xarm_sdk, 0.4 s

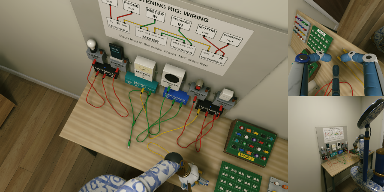R 344 -307 145, -1 -56 -83, 3 82 -56, 26, tips 0 -21 132, 18 10 132, -19 10 132. Base. Camera 199 -93 1282, 35 13 -93, 38 -92 1
arm.set_servo_cartesian([344.1, -307.1, 144.7, -145.6, 0.2, 178.2])
arm.set_gripper_position(158)
arm.move_thumb(0.0, -21.2, 132.3)
arm.move_index(18.4, 10.5, 132.4)
arm.move_middle(-18.5, 10.3, 132.4)
base.move(0.0, 0.0, 0.0)

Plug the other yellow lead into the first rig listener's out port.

arm.set_servo_cartesian([344.7, -306.4, 67.7, -145.8, 0.7, 178.2])
arm.move_index(18.5, 10.5, 132.3)
arm.move_middle(-17.8, 10.1, 132.3)
base.move(-0.1, 0.0, 0.0)
